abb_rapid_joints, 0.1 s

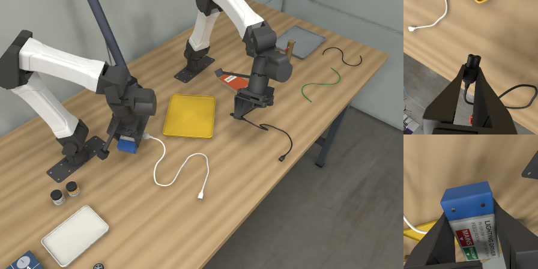R joints 34 -20 130 69 71 -80, 197 -190 74, -18 27 -95, -91 -41 5, 55. L joints 20 22 84 55 68 24, 410 83 111, 14 -46 -88, 4 89 -45, 19. Camera 793 -588 865, -41 53 -74, 79 62 0
T_ROB_R: MoveAbsJ [34.3,-19.5,130.3,69.0,71.4,-79.6], vmax, fine, tool0;
T_ROB_R: g_MoveTo 54.8;
T_ROB_L: MoveAbsJ [20.5,22.3,84.2,55.3,67.8,23.7], vmax, fine, tool0;
T_ROB_L: g_MoveTo 19.0;

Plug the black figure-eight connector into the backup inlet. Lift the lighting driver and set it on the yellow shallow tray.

T_ROB_R: MoveAbsJ [33.3,-15.2,123.9,70.5,61.7,-80.7], vmax, fine, tool0;
T_ROB_R: g_MoveTo 44.8;
T_ROB_L: MoveAbsJ [16.8,12.7,95.6,45.3,56.9,27.8], vmax, fine, tool0;
T_ROB_L: g_MoveTo 9.0;
